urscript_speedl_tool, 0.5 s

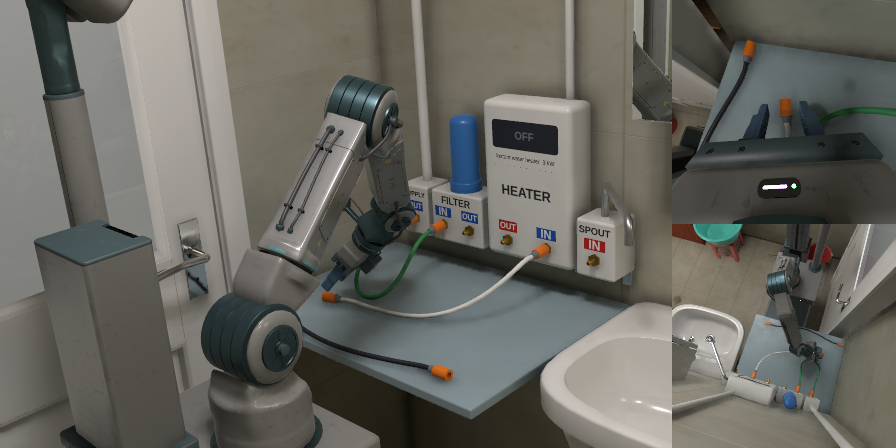R -69 684 1641, -57 74 35, 53 0 85, 44. Camera 1558, -3 33 95, 100 10 0

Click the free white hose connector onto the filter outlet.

speedl(in_tool([-0.034, 0.001, 0.065, 0.00, 0.00, 0.00]), a=5)
rq_move(154)
